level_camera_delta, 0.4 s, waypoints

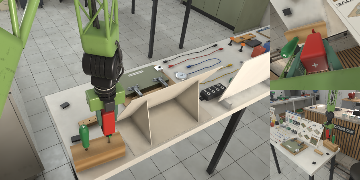R -74 590 509, 0 100 0, 92 0 40, 41. Base. Camera 776, 2 66 75, 100 -3 0

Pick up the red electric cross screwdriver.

R500464501500501500488 B500500500
